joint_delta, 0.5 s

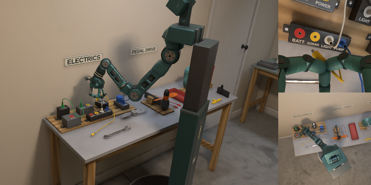R joints -16 27 109 18 -109 148, 490 124 961, -3 -17 -98, -55 -82 16, 1, tips 0 -6 134, 9 5 137, -9 5 137. Torso joints 689. Base. Camera -481 1516 1773, 40 -82 -41, -88 -47 9

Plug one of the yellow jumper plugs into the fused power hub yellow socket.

R507497373485553479499t500501500i492495494m508495494 B500500500
